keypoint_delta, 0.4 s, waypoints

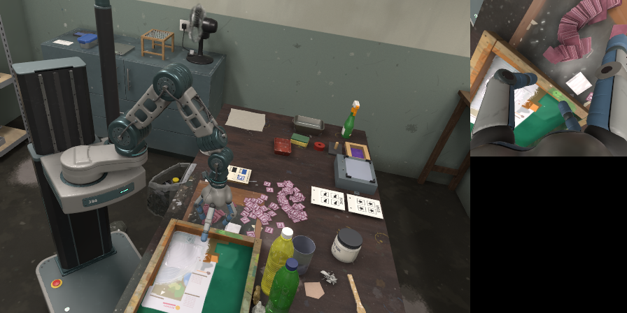R 31 926 924, 0 100 -5, 97 -1 -25, 64, tips 0 -42 157, 123 0 139, 0 41 157, -123 0 139. Camera 1006, 7 57 82, 99 -12 0

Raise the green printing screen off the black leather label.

R346509467496496468489497477t500500500i500500500m500500500r500500500
